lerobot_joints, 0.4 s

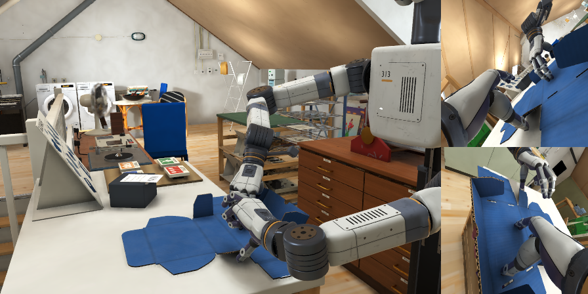R joints 74 34 -94 97 57 -43 24, 567 -40 865, 6 -1 -100, 66 75 3, 96, tips 14 -11 122, 24 106 124, 7 107 125, -10 41 66, -21 39 60. L joints 51 23 -43 42 138 -71 -113, 675 108 912, 30 -73 -61, 6 65 -76, 96, tips 14 14 122, 24 -106 124, 6 -106 125, -10 -40 66, -21 -39 60. Torso joints 710. Base. Camera 969 810 1264, -35 -91 -22, -93 36 -3
{"right_j1.pos": 73.5, "right_j2.pos": 34.5, "right_j3.pos": -94.3, "right_j4.pos": 97.1, "right_j5.pos": 56.8, "right_j6.pos": -42.7, "right_j7.pos": 24.2, "right_grip.pos": 100, "right_thumb_x.pos": 13.6, "right_thumb_y.pos": -11.1, "right_thumb_z.pos": 122.3, "right_index_x.pos": 24.1, "right_index_y.pos": 105.7, "right_index_z.pos": 123.9, "right_middle_x.pos": 6.8, "right_middle_y.pos": 106.8, "right_middle_z.pos": 125.1, "right_ring_x.pos": -10.1, "right_ring_y.pos": 40.5, "right_ring_z.pos": 66.5, "right_little_x.pos": -21.1, "right_little_y.pos": 38.7, "right_little_z.pos": 60.0, "left_j1.pos": 51.0, "left_j2.pos": 23.4, "left_j3.pos": -43.5, "left_j4.pos": 42.0, "left_j5.pos": 137.9, "left_j6.pos": -70.9, "left_j7.pos": -113.4, "left_grip.pos": 100, "left_thumb_x.pos": 13.5, "left_thumb_y.pos": 14.5, "left_thumb_z.pos": 122.0, "left_index_x.pos": 24.3, "left_index_y.pos": -105.9, "left_index_z.pos": 123.9, "left_middle_x.pos": 6.1, "left_middle_y.pos": -106.4, "left_middle_z.pos": 124.8, "left_ring_x.pos": -9.7, "left_ring_y.pos": -40.3, "left_ring_z.pos": 66.3, "left_little_x.pos": -21.1, "left_little_y.pos": -39.3, "left_little_z.pos": 59.5, "t1.pos": 709.9, "forward.pos": 0.0, "left.pos": 0.0, "turn_left.pos": 0.0}

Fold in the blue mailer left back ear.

{"right_j1.pos": 74.4, "right_j2.pos": 33.7, "right_j3.pos": -96.2, "right_j4.pos": 94.2, "right_j5.pos": 62.6, "right_j6.pos": -41.0, "right_j7.pos": 21.1, "right_grip.pos": 100, "right_thumb_x.pos": 18.1, "right_thumb_y.pos": -7.9, "right_thumb_z.pos": 123.3, "right_index_x.pos": 24.2, "right_index_y.pos": 106.6, "right_index_z.pos": 123.8, "right_middle_x.pos": 6.8, "right_middle_y.pos": 106.2, "right_middle_z.pos": 125.5, "right_ring_x.pos": -10.2, "right_ring_y.pos": 40.2, "right_ring_z.pos": 66.6, "right_little_x.pos": -21.4, "right_little_y.pos": 38.9, "right_little_z.pos": 60.6, "left_j1.pos": 54.7, "left_j2.pos": 25.1, "left_j3.pos": -50.0, "left_j4.pos": 53.8, "left_j5.pos": 129.7, "left_j6.pos": -60.2, "left_j7.pos": -99.9, "left_grip.pos": 100, "left_thumb_x.pos": 18.4, "left_thumb_y.pos": 10.1, "left_thumb_z.pos": 123.8, "left_index_x.pos": 24.2, "left_index_y.pos": -105.9, "left_index_z.pos": 123.9, "left_middle_x.pos": 6.2, "left_middle_y.pos": -106.3, "left_middle_z.pos": 124.8, "left_ring_x.pos": -9.8, "left_ring_y.pos": -40.6, "left_ring_z.pos": 66.2, "left_little_x.pos": -20.9, "left_little_y.pos": -39.2, "left_little_z.pos": 59.8, "t1.pos": 709.2, "forward.pos": 0.0, "left.pos": 0.0, "turn_left.pos": 0.0}
